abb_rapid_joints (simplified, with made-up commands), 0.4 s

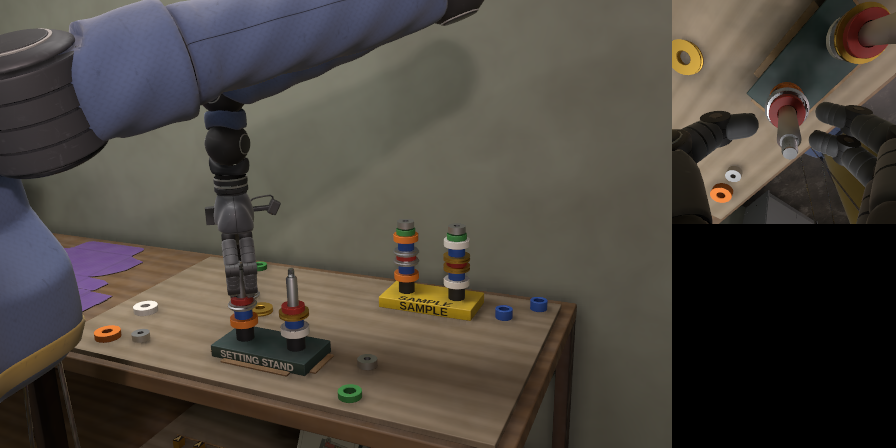R joints 107 39 -117 132 -69 -1 -36, 553 -171 141, 0 0 -100, -82 -58 0, 52, tips 0 -36 162, 15 40 168, -15 37 165. Torso joints 783. Base. Camera -484 -818 612, 88 38 -29, 38 -92 -5
MoveAbsJ [107.0,39.1,-117.5,132.0,-69.3,-1.0,-35.7], v10, fine, tool0;
g_MoveTo 51.8;
Set_thumb [0.0,-36.0,161.8];
Set_index [15.2,39.8,167.9];
Set_middle [-15.2,36.7,165.0];
Set_torso [783.3];
Set_base [0.0,0.0,0.0];

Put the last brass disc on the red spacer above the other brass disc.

MoveAbsJ [113.5,39.1,-114.4,130.8,-71.7,8.3,-34.0], v300, fine, tool0;
g_MoveTo 61.8;
Set_thumb [0.0,-43.6,168.5];
Set_index [15.2,41.0,169.2];
Set_middle [-15.2,40.0,168.5];
Set_torso [784.6];
